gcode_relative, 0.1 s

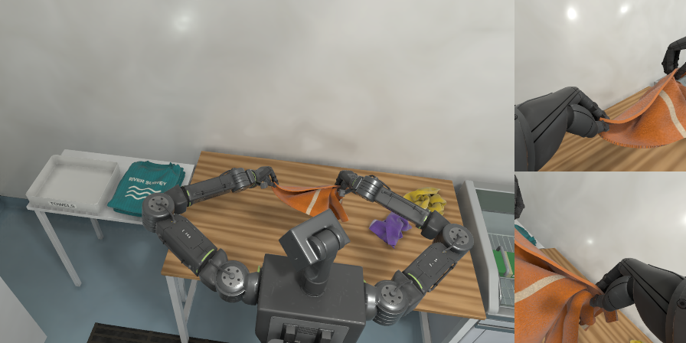R 575 -132 489, 21 24 -95, 93 24 27, 2, tips 11 28 106, 18 43 106, 2 42 106, -11 39 103, -24 40 92. L 556 102 487, 13 -53 -84, -95 18 -26, 0, tips 12 -34 105, 19 -43 106, 4 -43 106, -11 -38 102, -24 -40 92. Base. Camera -510 75 1651, 69 6 -72, 12 -99 3

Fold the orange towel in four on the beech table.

T1 G91 G1 X0.4 Y3.2 Z0.0 A-0.1 B0.0 C0.0 S0.0
T2 G91 G1 X0.4 Y3.3 Z-0.5
M100 (base) 1.7 18.3 0.2
